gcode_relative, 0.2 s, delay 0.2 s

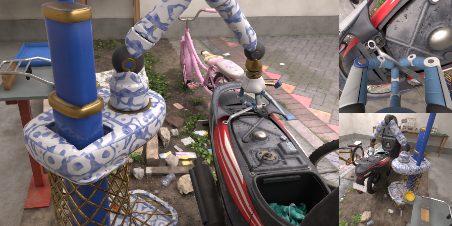R 441 -310 79, 20 -3 -98, -96 17 -20, 11, tips 0 -12 130, 15 8 132, -10 5 133. Base. Camera -696 -799 705, 68 55 -49, 64 -77 3

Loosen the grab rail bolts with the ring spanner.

G91 G1 X-0.7 Y-2.0 Z-5.3 A-0.3 B-1.0 C0.0 S0.0
